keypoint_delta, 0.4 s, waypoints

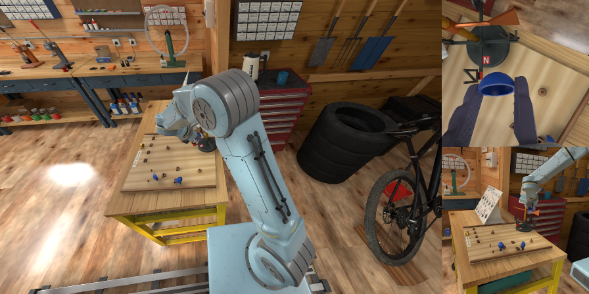R -104 487 499, 43 79 43, 66 6 -75, 36. Base. Camera 709, 0 74 67, 100 0 0

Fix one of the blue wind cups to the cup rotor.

R566486524457461547470458596
